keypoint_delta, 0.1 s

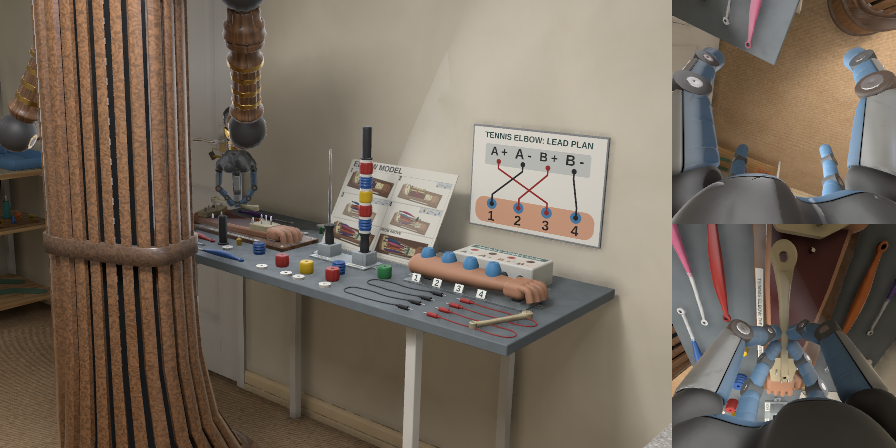R -325 592 2771, 0 100 4, 99 -1 15, 16, tips 0 -18 178, 18 0 177, 1 18 177, -17 -1 177. L -784 507 2754, 10 99 6, 46 1 -89, 195, tips 0 110 179, 110 0 179, 0 -110 179, -110 0 179. Base. Camera 706, 0 23 97, 100 -1 0

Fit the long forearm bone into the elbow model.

R489520509515500494486501486t500507496i492493495m495492496r507505496 L500500500500500500500501500 B500500500
